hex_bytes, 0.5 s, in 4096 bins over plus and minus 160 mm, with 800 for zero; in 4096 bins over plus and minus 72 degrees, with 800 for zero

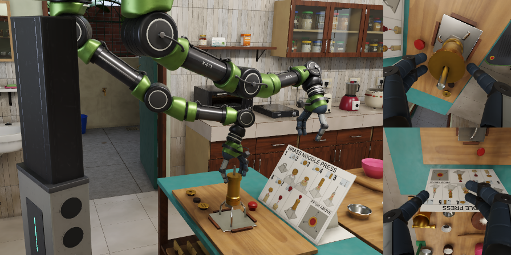R 456 366 1339, -11 99 -5, -46 -1 89, 61, tips 0 -40 145, 12 39 146, -12 38 146. L 183 556 1378, 13 99 10, -80 16 -58, 67, tips 0 43 145, 12 -42 147, -12 -42 146. Base. Camera 774, 1 25 97, 100 -2 0

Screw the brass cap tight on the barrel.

80080080080080080082580080080080080080080080080080D8067FF80171A23C759800800800800800800800800800800800800
